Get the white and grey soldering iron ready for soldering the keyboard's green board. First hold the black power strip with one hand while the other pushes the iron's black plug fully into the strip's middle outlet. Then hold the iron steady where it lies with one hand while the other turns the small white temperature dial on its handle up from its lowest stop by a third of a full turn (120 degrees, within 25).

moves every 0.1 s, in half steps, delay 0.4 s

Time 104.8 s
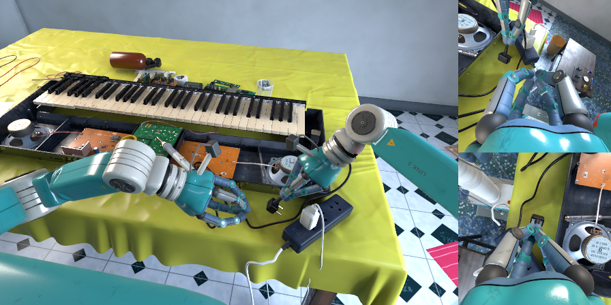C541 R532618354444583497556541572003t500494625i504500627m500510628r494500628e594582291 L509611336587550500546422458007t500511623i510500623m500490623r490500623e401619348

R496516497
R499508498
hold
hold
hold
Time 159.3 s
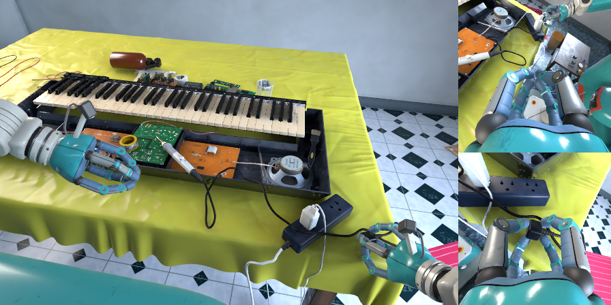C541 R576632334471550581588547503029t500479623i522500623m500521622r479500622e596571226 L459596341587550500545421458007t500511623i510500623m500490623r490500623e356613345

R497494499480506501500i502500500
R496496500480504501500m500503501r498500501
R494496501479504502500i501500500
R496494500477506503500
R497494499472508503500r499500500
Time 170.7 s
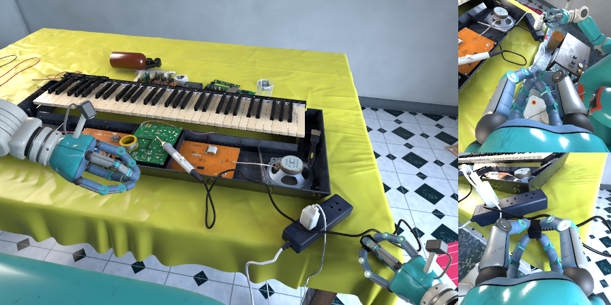C541 R576632331462529588565576503026t500481623i521500623m500520623r480500622e577634215 L459596341587550500545421458007t500511623i510500623m500490623r490500623e356614345

R499500498495500498500t500499500i501500500m500501500r499500500
R499498498494500496500t500498500i502500500m500502500r498500500
R500496500485500492500t500497500i503500500m500503500r497500500
R501494502478500488500t500497500i503500500m500504500r496500500
R499492503475500486500i503500500r498500500
R498490501471500483500i501500500
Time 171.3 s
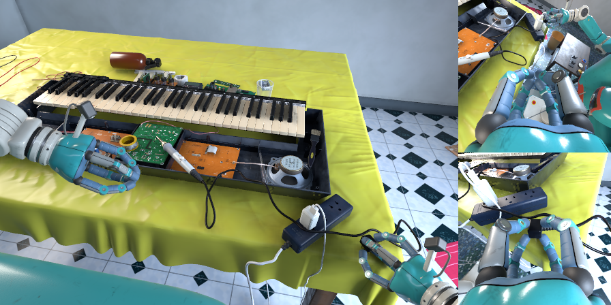C541 R576632331463535586567574499029t500479623i523500623m500521623r479500623e579631215 L459596341587550500545421458007t500511623i510500623m500490623r490500623e356614345

R498492501471500483500t500499500
R499492503471500483500
R498494501474500484500
R498494501478500487500
R500496500487500493500
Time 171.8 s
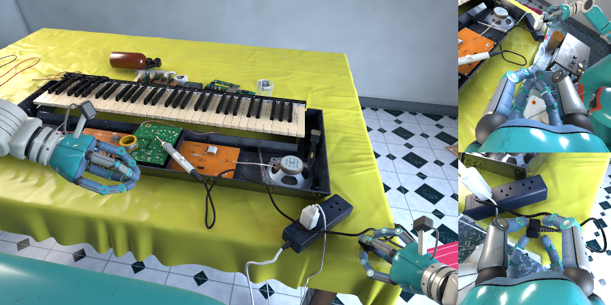C541 R576631331471561574577561481036t500476623i525500623m500525624r476500623e591615219 L459596341587550500545421458007t500511623i510500623m500490623r490500623e356614345

R500496500496500497500
hold
hold
hold
R502498495
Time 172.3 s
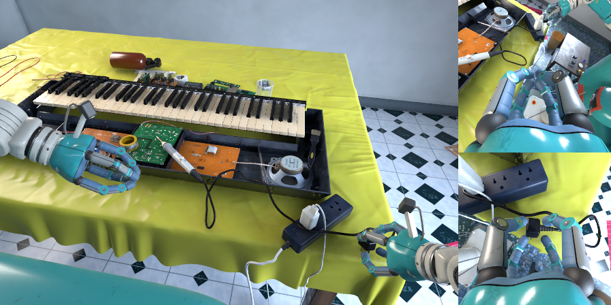C541 R576631331476572565582551473037t500475624i525500623m500525624r476500623e597604225 L459596341587550500545421458007t500511623i510500623m500490623r490500623e356614345

R503498492
R502498490
R502498490
R502498490
R501498493
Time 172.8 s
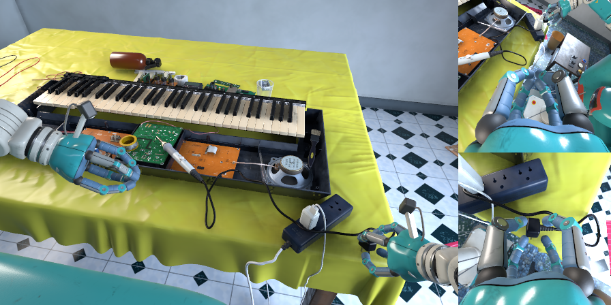C541 R576631330476572565582551473037t500475624i525500623m500525624r476500623e596604224 L459596341587550500545421458007t500511623i510500623m500490623r490500623e356614345

R498498496
R496498497t500497500i503500500m500503500r496500500
R494496496t500495500i505500500m500505500r494500500
R494494496
hold
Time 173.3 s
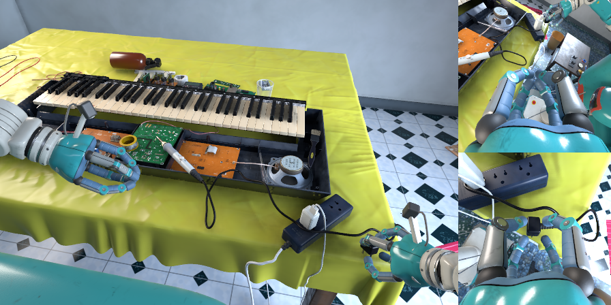C541 R576631329476572565582551473037t500475624i525500623m500525624r476500623e596605222 L459596341587550500545421458007t500511623i510500623m500490623r490500623e356614345

R497498499
hold
hold
hold
hold
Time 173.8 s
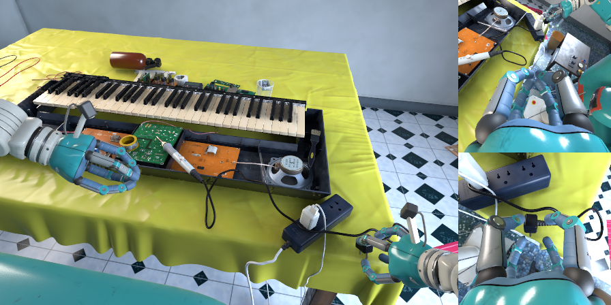C541 R575631328476572565582551473046t500470624i530500623m500530624r470500623e596605222 L459596341587550500545421458007t500511623i510500623m500490623r490500623e356614345

hold
hold
R497498499495506503500t500502500i498500500m500498500r502500501
R492498502488512506500t500504500i496500500m500496500r503500501
R489498505481508503500t500505499i495500499m500494498r504500499
R490496507476502497500t500506498i492500498m500491497r507500497
